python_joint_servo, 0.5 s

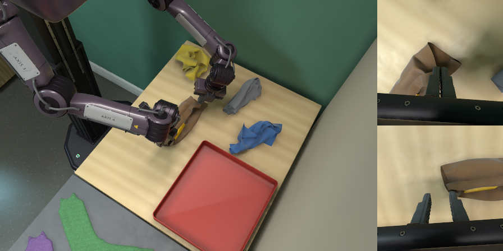R joints 30 10 -36 57 -78 -62 103, 457 -96 885, -10 0 -99, 0 100 0, 30. L joints 33 1 -7 35 -58 -81 1, 477 140 860, -31 -3 -95, 82 49 -28, 2. Torso joints 947. Base. Camera 799 -510 1957, -24 42 -88, 85 53 2
right.servo_j([0.532, 0.168, -0.623, 0.997, -1.367, -1.089, 1.797])
right.gripper.move(0.030)
left.servo_j([0.572, 0.013, -0.115, 0.617, -1.018, -1.417, 0.020])
left.gripper.move(0.002)
torso.move(0.947)
base.move(0.000, 0.000, 0.000)

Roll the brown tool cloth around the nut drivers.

left.servo_j([0.609, 0.033, -0.197, 0.568, -1.030, -1.325, -0.161])
left.gripper.move(0.000)
